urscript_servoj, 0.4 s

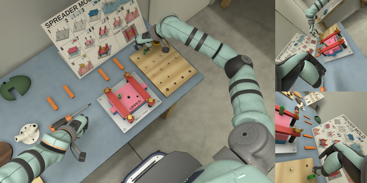R joints 45 56 -32 78 101 -70 -5, 576 -309 94, 1 3 -100, 76 65 3, 16, tips 12 19 105, 13 60 106, 5 37 62. L joints 125 49 -138 118 23 -4 96, 434 85 145, 0 0 -100, -52 86 0, 0, tips 18 -37 68, 14 -40 104, 5 -37 62. Torso joints 299. Base. Camera 191 33 959, 27 -22 -94, -64 -77 0
servoj([0.7829, 0.9833, -0.5550, 1.3611, 1.7690, -1.2210, -0.0915]) # right
rq_move(203) # right
set_thumb([0.012, 0.019, 0.105]) # right
set_index([0.013, 0.060, 0.106]) # right
set_middle([0.005, 0.037, 0.062]) # right
servoj([2.1866, 0.8526, -2.4082, 2.0554, 0.4082, -0.0780, 1.6724]) # left
rq_move(255) # left
set_thumb([0.018, -0.037, 0.068]) # left
set_index([0.014, -0.040, 0.104]) # left
set_middle([0.005, -0.037, 0.062]) # left
set_torso([0.299])
set_base([0.000, 0.000, 0.0000])

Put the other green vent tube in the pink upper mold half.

servoj([0.7814, 0.9112, -0.5316, 1.1488, 1.7901, -1.1934, -0.3032]) # right
rq_move(204) # right
set_thumb([0.013, 0.019, 0.105]) # right
servoj([2.1875, 0.8526, -2.4086, 2.0564, 0.4086, -0.0783, 1.6726]) # left
set_thumb([0.018, -0.037, 0.067]) # left
set_base([0.000, 0.000, -0.0001])
